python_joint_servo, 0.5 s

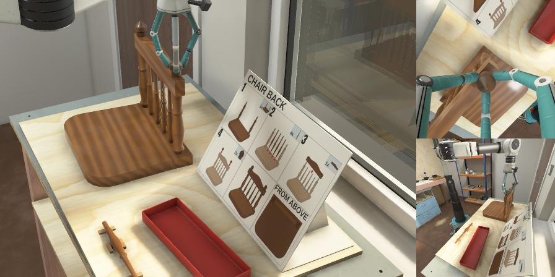R joints 34 86 -31 82 87 -93 -145, 410 -725 301, 0 1 -100, -75 66 1, 25, tips 0 -18 198, 17 10 199, -16 10 199. Torso joints 492. Base. Camera -964 -1198 1018, 81 23 -54, 27 -96 0
arm.servo_j([0.586, 1.509, -0.535, 1.439, 1.511, -1.615, -2.526])
arm.gripper.move(0.025)
arm.move_thumb(0.000, -0.018, 0.198)
arm.move_index(0.017, 0.010, 0.199)
arm.move_middle(-0.016, 0.010, 0.199)
torso.move(0.492)
base.move(0.000, 0.000, 0.000)

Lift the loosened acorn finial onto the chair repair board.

arm.servo_j([0.584, 1.513, -0.533, 1.448, 1.508, -1.615, -2.860])
arm.gripper.move(0.011)
arm.move_thumb(0.000, -0.006, 0.195)
arm.move_index(0.001, 0.001, 0.193)
arm.move_middle(0.001, 0.000, 0.193)
